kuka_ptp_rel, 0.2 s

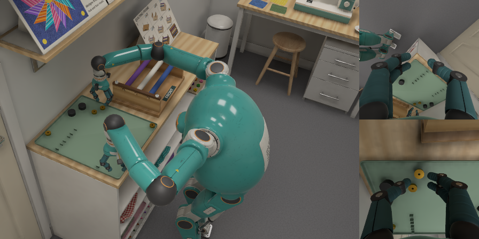R joints 102 44 -74 64 -89 88 49, 618 -153 65, -1 0 -100, -99 13 0, 34, tips 0 -26 145, 12 25 147, -12 25 147. L joints 125 108 -87 128 -67 93 76, 350 341 218, 0 0 -100, 87 50 0, 34, tips 0 26 146, 12 -25 147, -12 -25 147. Torso joints 431. Base. Camera -13 1206 1403, 11 -71 -70, -97 -24 8

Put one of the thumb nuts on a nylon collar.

R: PTP_REL {A1 -0.14, A2 -0.10, A3 -0.05, A4 -0.06, A5 -0.08, A6 -0.17, A7 0.00}
